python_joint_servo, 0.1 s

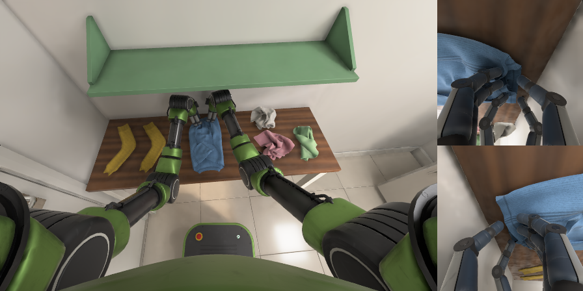R joints -21 36 67 -2 -56 -156, 724 53 831, 7 26 -96, -100 -4 -8, 21, tips 0 -20 145, 12 19 147, -12 19 146. L joints -6 26 84 2 -63 -161, 705 115 829, 11 -25 -96, 99 13 8, 23, tips 0 20 146, 12 -22 147, -12 -19 147. Torso joints 540. Base. Camera 104 1 1531, 52 0 -85, 0 -100 0
right.servo_j([-0.364, 0.635, 1.162, -0.042, -0.982, -2.720])
right.gripper.move(0.021)
right.move_thumb(0.000, -0.020, 0.145)
right.move_index(0.012, 0.019, 0.147)
right.move_middle(-0.012, 0.019, 0.146)
left.servo_j([-0.112, 0.445, 1.471, 0.029, -1.100, -2.810])
left.gripper.move(0.023)
left.move_thumb(0.000, 0.020, 0.146)
left.move_index(0.012, -0.022, 0.147)
left.move_middle(-0.012, -0.019, 0.147)
torso.move(0.540)
base.move(0.000, 0.000, 0.000)

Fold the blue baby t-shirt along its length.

right.servo_j([-0.367, 0.623, 1.198, -0.059, -0.973, -2.715])
right.move_middle(-0.012, 0.020, 0.146)
left.servo_j([-0.115, 0.444, 1.495, 0.018, -1.102, -2.811])
left.gripper.move(0.022)
left.move_thumb(0.000, 0.021, 0.145)
left.move_index(0.012, -0.019, 0.147)
left.move_middle(-0.012, -0.018, 0.147)
